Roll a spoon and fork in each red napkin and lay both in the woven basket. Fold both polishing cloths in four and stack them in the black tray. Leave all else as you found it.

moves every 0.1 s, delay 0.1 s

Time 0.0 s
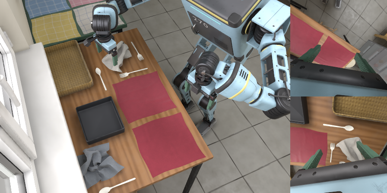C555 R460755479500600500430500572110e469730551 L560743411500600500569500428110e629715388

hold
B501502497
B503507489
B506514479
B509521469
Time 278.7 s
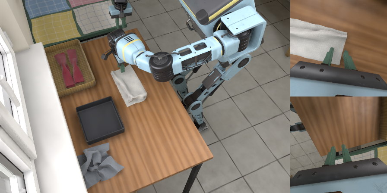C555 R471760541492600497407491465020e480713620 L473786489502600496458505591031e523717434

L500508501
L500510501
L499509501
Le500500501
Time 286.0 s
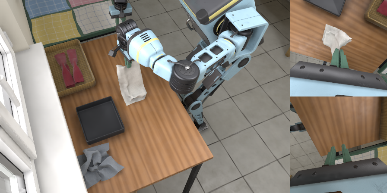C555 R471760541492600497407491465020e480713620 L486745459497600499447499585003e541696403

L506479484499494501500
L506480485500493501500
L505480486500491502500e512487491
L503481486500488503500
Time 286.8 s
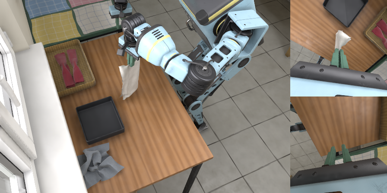C555 R471760541492600497407491465020e480713620 L489728446490599497426495567003e551687396

L497485487499486504500
L497488487499487504500
L496491487500487504500
L495494486501487505500
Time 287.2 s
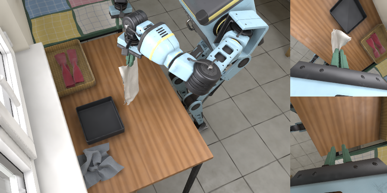C555 R471760541492600497407491465020e480713620 L488722441485599494415491551003e554684395

L495496486502487505500
L495496486502487504500
L494497486502486505500
L492497486501487505500e506497497
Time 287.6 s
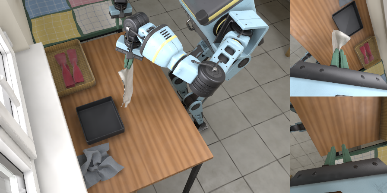C555 R471760541492600497407491465020e480713620 L486719434480598493407484533003e557685393

L492497486501487505500
L491497485502487505500
L490499486502487505500
L489498486502487505500
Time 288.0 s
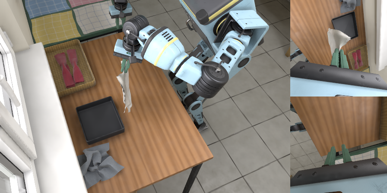C555 R471760541492600497407491465020e480713620 L483718428474596491404476514003e560684391

L489498486502487505500
L488499486502487505500
L488500487502487505500
L487500487502487505500
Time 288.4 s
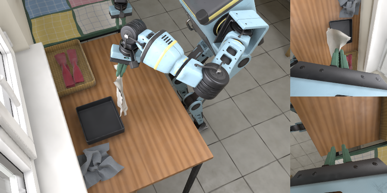C555 R471760541492600497407491465020e480713620 L478717422469595488405469495003e560685391

L485501488502487505500
L483502487503487505500
L483503488503488505500e497499502
L485502490503490504500e497500502
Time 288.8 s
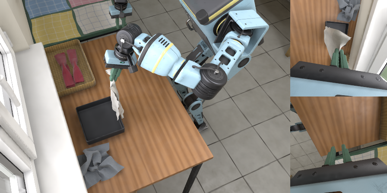C555 R471760541492600497407491465020e480713620 L472718417465593485411463475003e559686391

L488501492502493503500
L494502495501496502500
L498500499
hold
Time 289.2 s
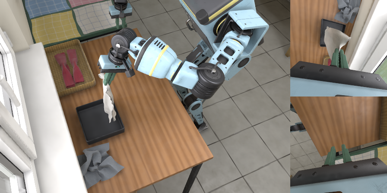C555 R471760541492600497407491465020e480713620 L467719413463591484416460465003e557687392

hold
hold
hold
hold
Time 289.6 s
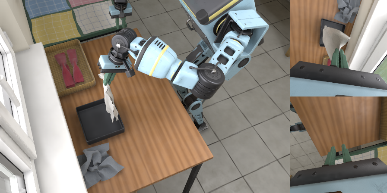C555 R471760541492600497407491465020e480713620 L467719413462591484416459465003e557687392

hold
hold
hold
hold
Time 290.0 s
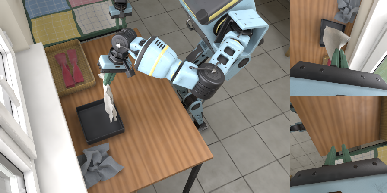C555 R471760541492600497407491465020e480713620 L467719413462591484416459465003e557687392

hold
hold
hold
hold
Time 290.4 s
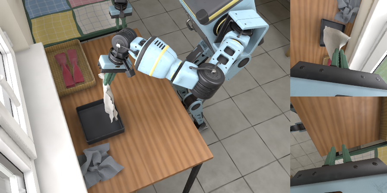C555 R471760541492600497407491465020e480713620 L467719413462591484416459465003e557687392

hold
hold
hold
hold
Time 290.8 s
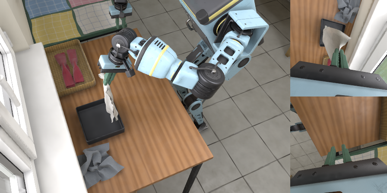C555 R471760541492600497407491465020e480713620 L467719413462591484416459465003e557687392

hold
hold
hold
hold
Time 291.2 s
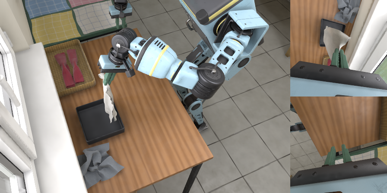C555 R471760541492600497407491465020e480713620 L467719413462591484416459465003e557687392

hold
hold
hold
hold
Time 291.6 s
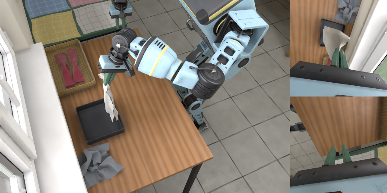C555 R471760541492600497407491465020e480713620 L467719413462591484416459465003e557687392

hold
hold
hold
L500501500
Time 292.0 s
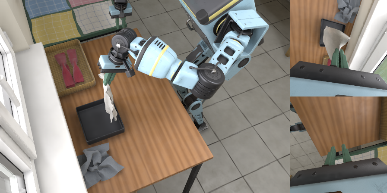C555 R471760541492600497407491465020e480713620 L467719413462591484416459465003e557687392

L500507500
L500513501
L501520502
L501523502
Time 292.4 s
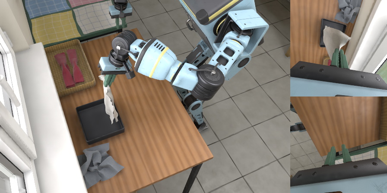C555 R471760541492600497407491465020e480713620 L467722414462591484416459465003e557688392

L499524501
L497522500
L491519496
L484515493e491504505
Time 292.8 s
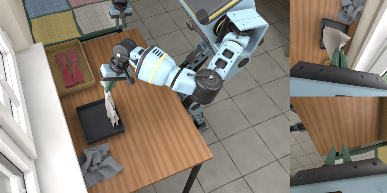C555 R471760541492600497407491465020e480713620 L466732414462591484416459465003e557693391

L479512492e488501508
L478510491
L479511491
L481514492500500501500
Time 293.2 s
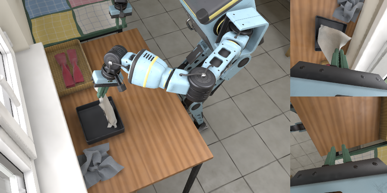C555 R471760541492600497407491465020e480713620 L458738410463592484416460465003e552694394

L482515493
L483517493
L484518494499499501500
L484519493499499502500
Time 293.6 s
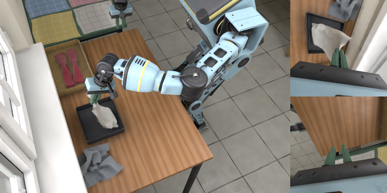C555 R471760541492600497407491465020e480713620 L450745407462591484416459465003e547698398

L485519493499500502500
L485519493499500502500
L485518494499500502500
L485518494499500502500
